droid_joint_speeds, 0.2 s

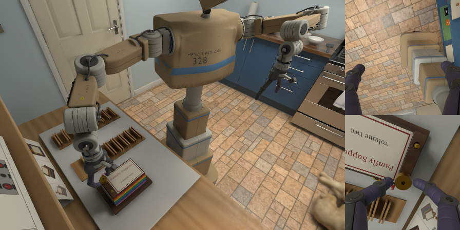R joints 87 72 -101 60 -78 6 134, 325 -624 127, 0 0 -100, 58 -82 0, 32, tips 0 -23 146, 0 25 146. L joints 112 33 -98 122 -83 19 -92, 322 217 266, -3 -1 -100, 0 -100 1, 126, tips 0 72 146, 0 -71 147. Torso joints 653. Base. Camera 759 -580 786, -65 37 -67, 47 88 4

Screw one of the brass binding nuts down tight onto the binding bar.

[0.11, -0.01, -0.18, 0.01, 0.05, 0.06, -2.03, 0.74, 0.000, -0.005, 0.000, 0.000, 0.000, 0.000, 0.00, 0.00, 0.00, 0.00, 0.00, 0.00, 0.00, 0.00, 0.000, 0.000, 0.000, 0.000, 0.000, 0.000, 0.000, 0.000, 0.000, 0.00]
